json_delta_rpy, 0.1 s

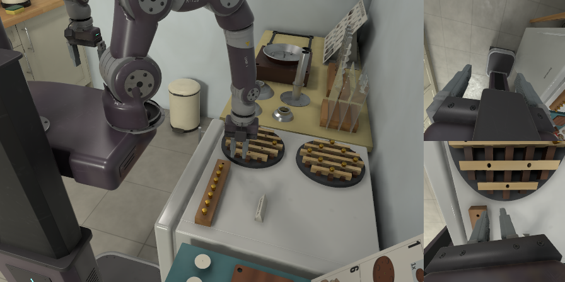R 278 -401 69, 0 0 -100, 15 -99 0, 24. L 387 147 231, 0 0 -100, 0 -100 0, 94. Base. Camera -475 -504 704, 76 19 -62, 27 -96 3

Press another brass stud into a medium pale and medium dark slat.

{"right": {"position": {"x": -13.7, "y": 11.3, "z": -0.6}, "rotation": {"roll": 0.1, "pitch": -0.2, "yaw": -2.0}}, "left": {"position": {"x": 0.1, "y": 0.3, "z": -0.1}}}
